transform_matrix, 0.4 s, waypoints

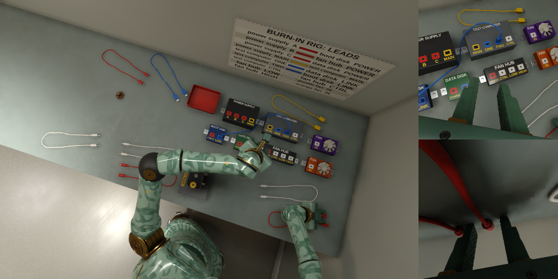R 700 -207 15, 55 -61 -58, 74 67 0, 32. L 649 198 275, 57 1 -82, 0 -100 -1, 26. Base. Camera 391 218 1272, 13 13 -98, 74 -67 1
right matrix: -0.386 0.744 0.546 0.700 0.427 0.668 -0.609 -0.207 -0.818 -0.002 -0.575 0.015; gripper: 0.032
left matrix: 0.823 0.003 0.568 0.649 -0.001 -1.000 0.006 0.198 0.568 -0.005 -0.823 0.275; gripper: 0.026
base: 0.000 0.000 0.000

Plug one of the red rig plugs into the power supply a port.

right matrix: -0.386 0.744 0.545 0.701 0.427 0.668 -0.609 -0.207 -0.818 -0.003 -0.576 0.015; gripper: 0.000
left matrix: 0.823 0.003 0.568 0.650 -0.001 -1.000 0.006 0.198 0.568 -0.005 -0.823 0.275
